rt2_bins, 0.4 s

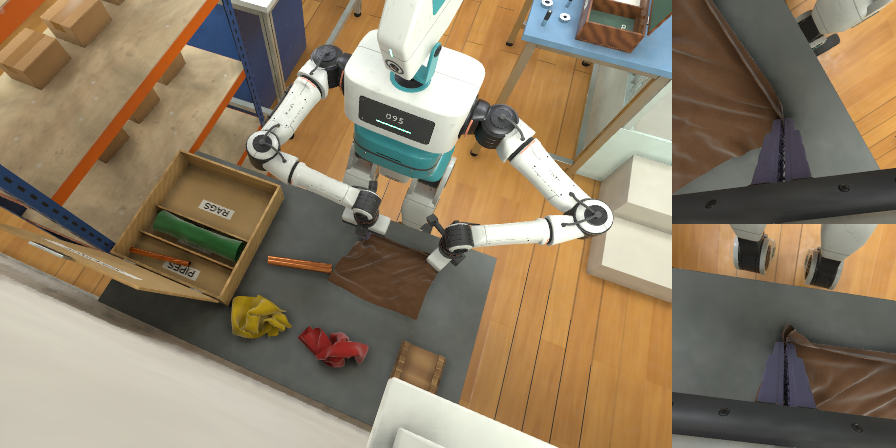R 338 23 822, -10 0 -99, -6 100 0, 3. L 321 262 822, -10 -1 -99, -93 36 9, 3. Base. Camera 798 171 1983, -36 -20 -91, -44 90 -2

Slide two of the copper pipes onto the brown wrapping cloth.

0 128 128 128 128 128 128 206 128 128 128 128 128 128 205 128 128 128
